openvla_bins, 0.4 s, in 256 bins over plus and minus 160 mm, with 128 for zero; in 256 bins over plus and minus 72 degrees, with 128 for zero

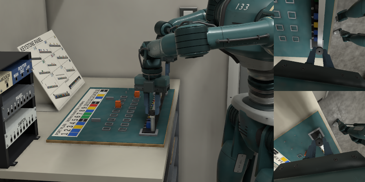R 115 -63 1932, 2 96 29, 90 11 -41, 23. L 52 66 1515, 2 96 29, 95 8 -31, 23. Base. Camera 1487, -2 -96 -30

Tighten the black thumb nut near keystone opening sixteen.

128 128 128 128 128 128 105 128 128 128 128 128 128 105 128 128 128
